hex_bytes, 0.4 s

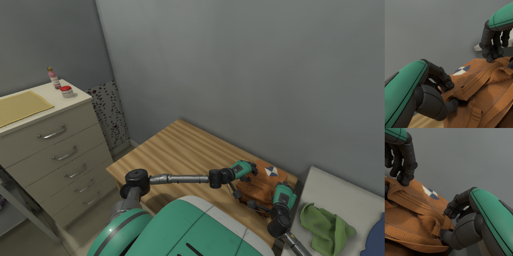R 395 719 451, 29 79 54, 43 -61 66, 27, tips 15 27 123, 21 68 125, 4 69 125, -12 66 122, -28 68 109. L 301 716 532, 59 77 22, -64 62 -45, 23, tips 16 -29 123, 21 -66 125, 4 -68 125, -13 -65 121, -28 -68 109. Base. Camera 812, 2 63 78, 100 -3 0

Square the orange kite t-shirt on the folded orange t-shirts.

7FD7F87FC800800800BF580483E80480A7D78018007DF7FD8007E78007FB7DC8007FF8057FE800800800E087FC8098048008107FE80081880380082580080482E800800800800
